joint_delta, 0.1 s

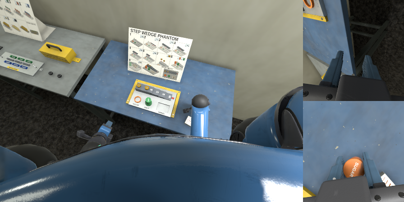R joints 13 -20 125 -22 -89 55, 335 -359 72, 16 -42 -89, -94 -34 0, 36. L joints 0 -52 144 0 -55 -126, 272 215 127, 61 0 -79, -64 59 -49, 40. Torso joints 768. Base. Head -7 66. Camera 89 -7 821, 41 -5 -91, -12 -99 0

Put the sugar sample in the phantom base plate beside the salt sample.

R484498504500499498464 L501500500501500499500 E499500
